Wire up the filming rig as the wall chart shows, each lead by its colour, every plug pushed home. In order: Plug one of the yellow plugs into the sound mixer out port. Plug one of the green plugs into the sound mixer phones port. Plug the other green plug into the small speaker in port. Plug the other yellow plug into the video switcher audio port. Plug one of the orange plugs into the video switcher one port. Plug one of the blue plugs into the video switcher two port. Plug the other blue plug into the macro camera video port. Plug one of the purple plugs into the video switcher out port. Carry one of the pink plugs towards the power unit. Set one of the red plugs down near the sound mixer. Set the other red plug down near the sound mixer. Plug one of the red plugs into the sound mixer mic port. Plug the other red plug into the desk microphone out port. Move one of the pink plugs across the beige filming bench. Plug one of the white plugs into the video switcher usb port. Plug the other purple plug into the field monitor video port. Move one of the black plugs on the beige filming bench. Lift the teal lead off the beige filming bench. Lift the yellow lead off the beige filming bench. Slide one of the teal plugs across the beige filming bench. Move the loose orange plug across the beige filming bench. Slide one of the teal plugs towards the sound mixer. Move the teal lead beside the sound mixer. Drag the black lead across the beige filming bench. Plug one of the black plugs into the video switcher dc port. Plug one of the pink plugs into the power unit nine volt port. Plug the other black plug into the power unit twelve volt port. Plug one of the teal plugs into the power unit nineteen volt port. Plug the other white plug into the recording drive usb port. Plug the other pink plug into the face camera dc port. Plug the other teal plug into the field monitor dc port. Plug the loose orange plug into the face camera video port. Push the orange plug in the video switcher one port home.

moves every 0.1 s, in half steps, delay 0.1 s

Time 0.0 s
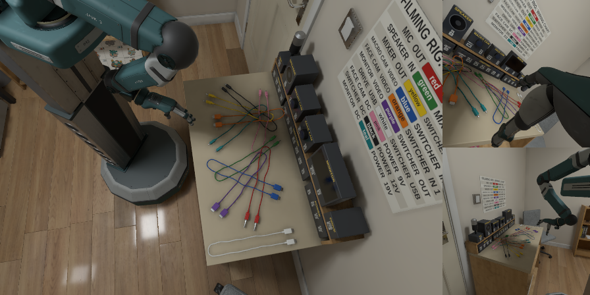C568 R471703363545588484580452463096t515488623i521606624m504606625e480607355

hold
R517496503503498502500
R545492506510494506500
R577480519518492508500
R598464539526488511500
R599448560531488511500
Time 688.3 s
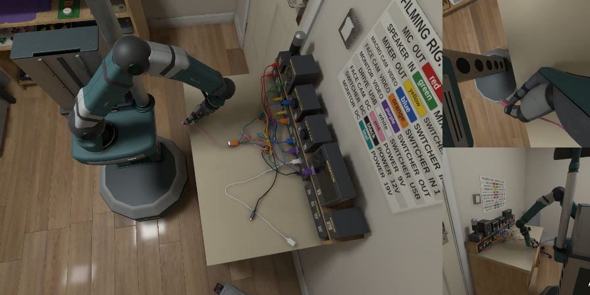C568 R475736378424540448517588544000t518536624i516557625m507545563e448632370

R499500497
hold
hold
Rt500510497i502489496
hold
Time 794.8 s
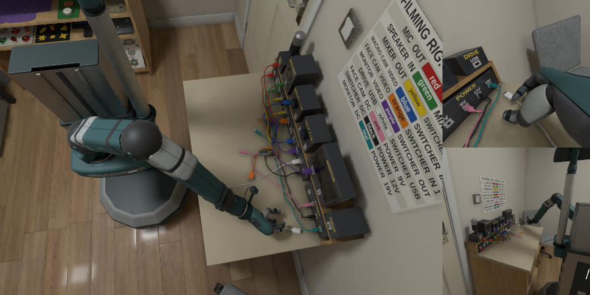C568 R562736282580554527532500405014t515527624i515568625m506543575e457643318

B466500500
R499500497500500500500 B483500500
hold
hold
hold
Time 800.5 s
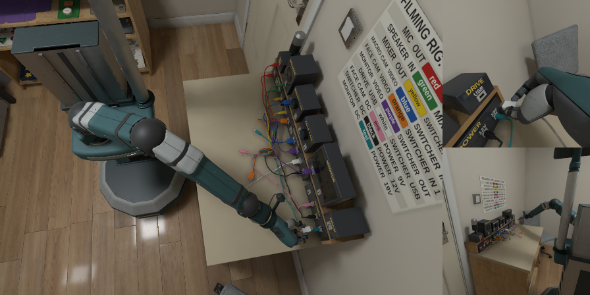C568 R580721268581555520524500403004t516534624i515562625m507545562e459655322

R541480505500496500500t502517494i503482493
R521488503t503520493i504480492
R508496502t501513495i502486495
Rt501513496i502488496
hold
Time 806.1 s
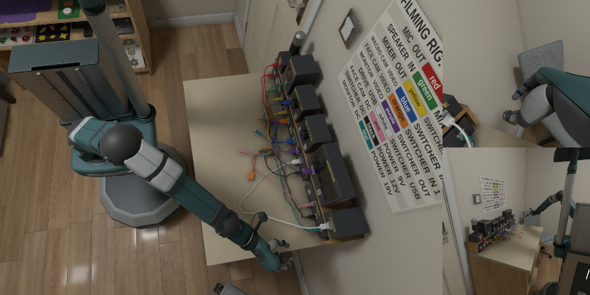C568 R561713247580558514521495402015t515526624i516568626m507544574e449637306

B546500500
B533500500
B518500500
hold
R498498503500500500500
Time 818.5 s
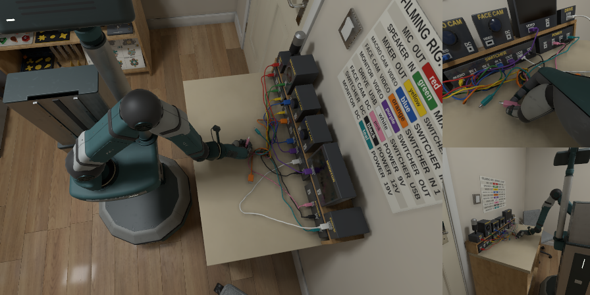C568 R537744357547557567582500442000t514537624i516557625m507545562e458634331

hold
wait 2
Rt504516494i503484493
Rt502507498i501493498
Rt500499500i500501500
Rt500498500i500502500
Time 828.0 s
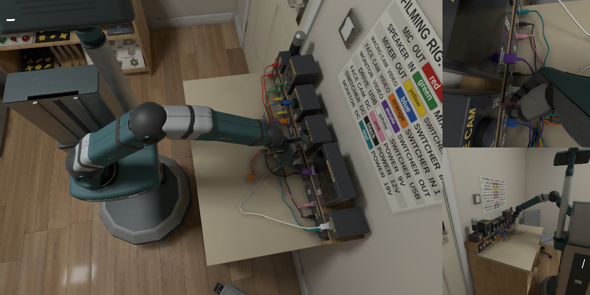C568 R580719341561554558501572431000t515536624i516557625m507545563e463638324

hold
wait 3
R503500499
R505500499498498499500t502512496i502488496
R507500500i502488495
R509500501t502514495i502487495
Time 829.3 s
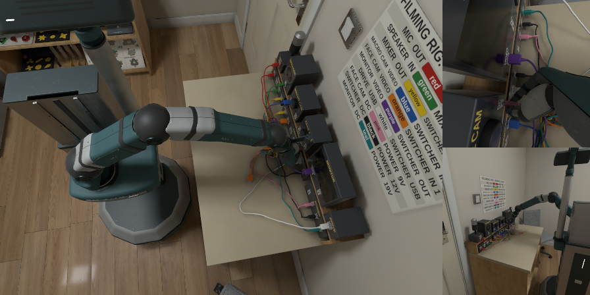C568 R582719341561554558502572431000t514537624i516557625m507545563e465640324

R516498505t505521491i504477490
R516500505t506523490i502473487
R517496507t508525489i499471485
Rt511526488i504470484
Ri506471486
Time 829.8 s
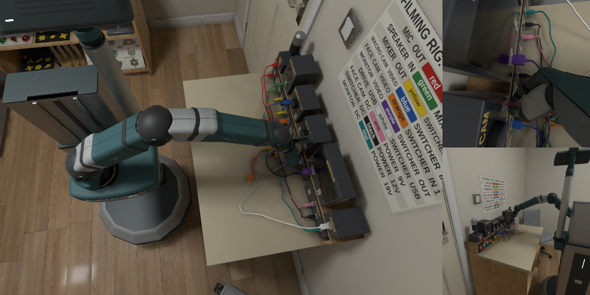C568 R585719341561554558501572431000t510539623i516557625m507545563e466642325

Rt513527488
hold
hold
hold
hold
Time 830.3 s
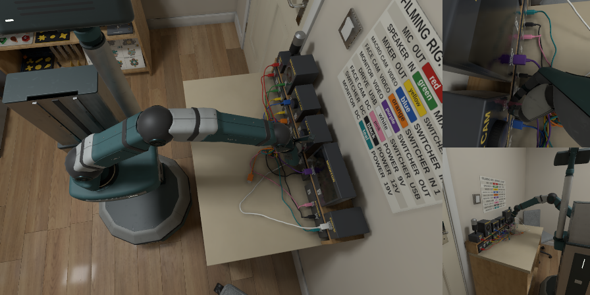C568 R585719341561554558501572431000t511539623i516558625m507545563e466643325

R506500506t508515494i503483493
R505500503t500501500i500498500
R503500502500500500500t500498500i500502500
R499500502t500496500i499504500
R493500500t502494500i500504499m500500502
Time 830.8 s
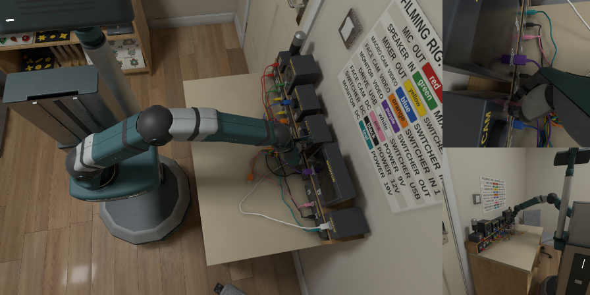C568 R585719341561554558502572431000t510537623i516560626m507545563e466642325

R485498498t503493500i499504499m500499505
R483498497t503496501i500502500m500499504
R485498498t503498501m499499507
R489500498m499500504
Ri500499500m500501504
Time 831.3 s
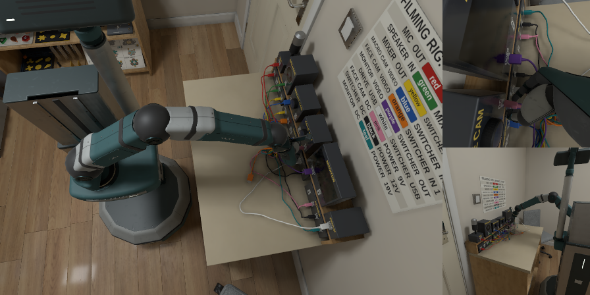C568 R582719341561554558502572431009t514530624i515564625m507543568e464640324

Rm500500502
Rm500500502
Rt500505500i500495500m500500503
hold
Rt500505500i500495500
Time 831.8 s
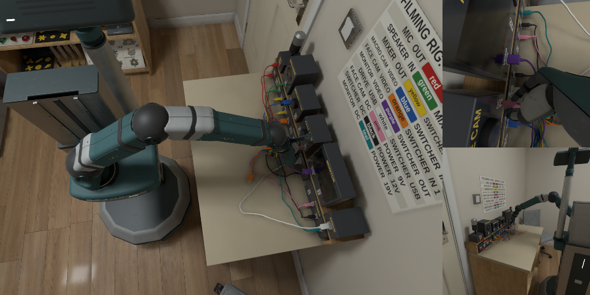C568 R581718341561554558502572431005t515532624i515562626m506544574e464639324

Rt500505500i500499500
Rt500505500
Rt500503500
Rt501510497i502486496m500500498
Rt503520491i505475490m500500497
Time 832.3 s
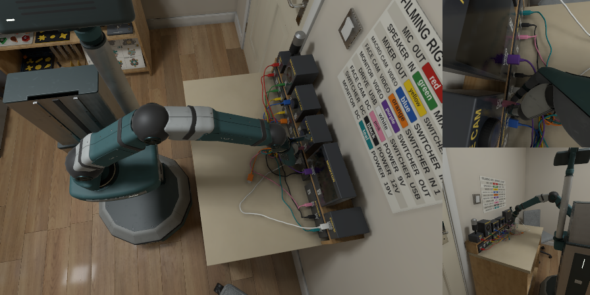C568 R581718341561554558502572431000t515537625i515561626m506544574e464639324

Rt504529485i507468484m500500497
Ri506470485m500500497
Rt504529486i506470485m500500497
Rm500500497
Rm500500497
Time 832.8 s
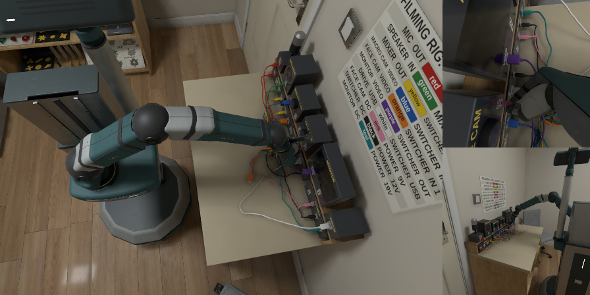C568 R581719341561555558501572431000t515539624i516558625m507544570e464639324

hold
R504498500m500500497
R508498502
R512498503m500500497
R514498504
R514498504m500501497
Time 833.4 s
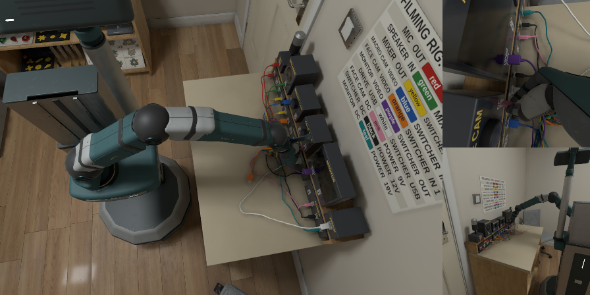C568 R582719341560555558501572431000t514539624i516558626m507544565e465640324

R513500505
hold
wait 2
R507500504t504514495i503483494
R505500503500500500500t500499500i500499500
R503500502t500498500i500502500
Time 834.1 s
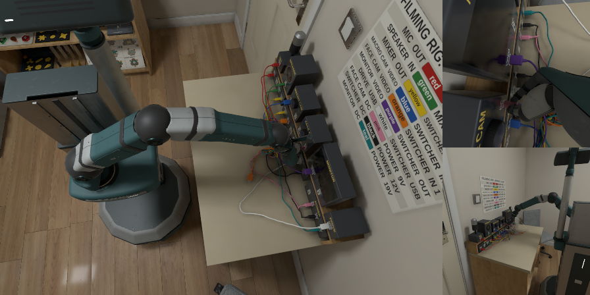C568 R583718341560555558501572431000t512539623i516559626m507545563e465641324

R498500499t500496500i500503499
R488494493500502500500t501492500i499505499m500500502
R477486484t502492500i499505499m500497504
R468480479498500499500t502494501i499502500m500499505
R464480479496494500500t502498501m499499508
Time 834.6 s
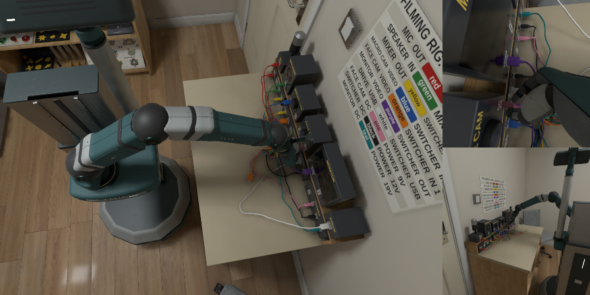C568 R581717340561555557500572431008t513532623i515565625m507544564e463639324

R455482485486478496500i500499500
R446484494476458493500t501500500m500500505
R431484499464440490500
R425484505455426490500m500500502
R436492514450420490500
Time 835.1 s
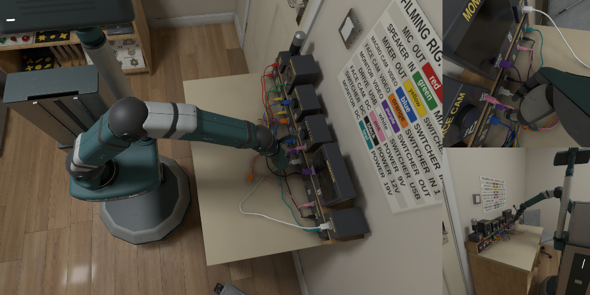C568 R568713337548562562524559423010t515529624i515565625m507543573e452628322

R455502525449418491500
R470510531449418491500
R475510534448418490500
R476512537448418490500
R477514540448418490500
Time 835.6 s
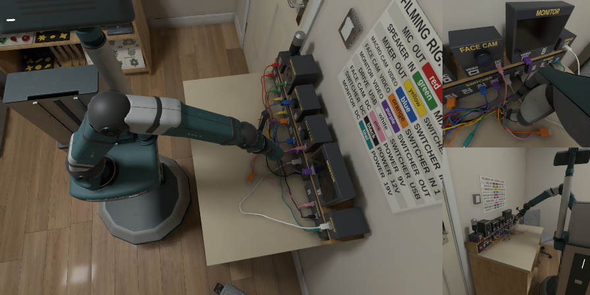C568 R554714342512586549580521444010t515529624i515565625m506543574e445623322

R480518542449418489500
R481522544450420487500
R486528547451420485500
R490532552449420484500
R491534551450422482500
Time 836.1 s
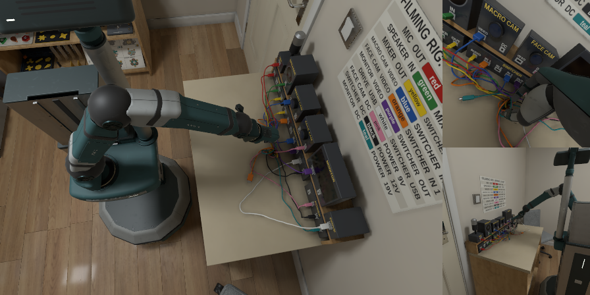C568 R549720350501600507600498509010t515529624i515565625m506543574e445624327

R490534550453426482500
R490528541462442485500
R493522528472458488500
R495510516485478494500
hold
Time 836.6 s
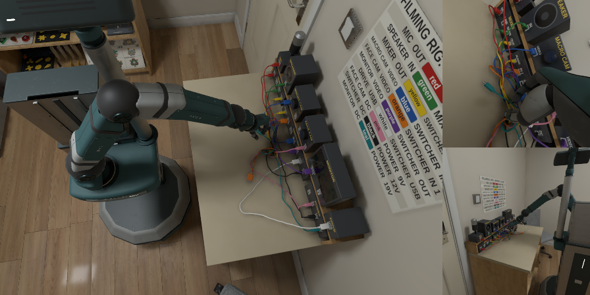C568 R548727359520595475578499562010t515529624i515565625m506543574e447626332

hold
hold
B499500500
B491500500
B477500500
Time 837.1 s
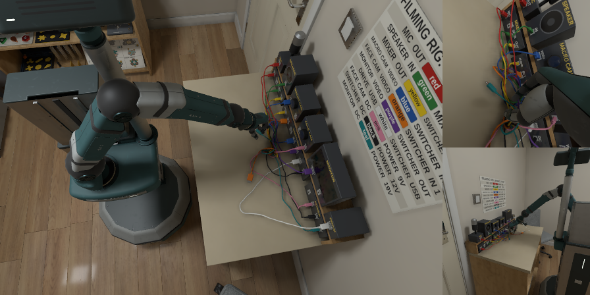C568 R548728360522594474576500565010t515529624i515565625m506543574e447626332

B466500500
B466500500
B477500500
hold
hold
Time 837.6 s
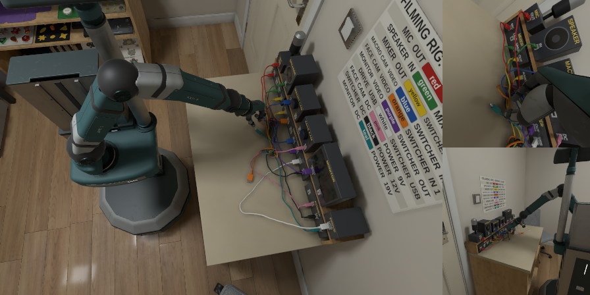C568 R545728374522594474576500565010t515529624i515565625m506543574e445626346

hold
hold
hold
hold
R508524491500502500500
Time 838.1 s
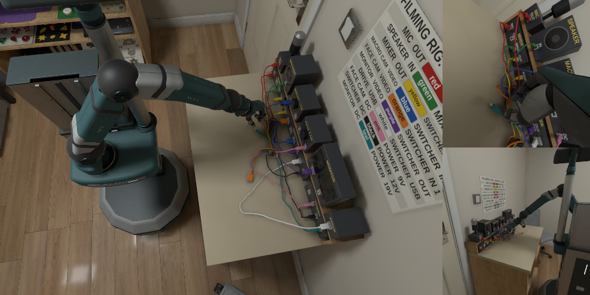C568 R546728374522594474576500565010t515529624i515565625m506543574e445626346

R516548484500504500500t501504499i501496499m500501499
R523562481500504500500t500499500i500501500m500501501
R523560484t500503499i500497499m500501500
R518550490t501506499i501494499m500500498
R511538497500502500500t501510497i502490497m500500497
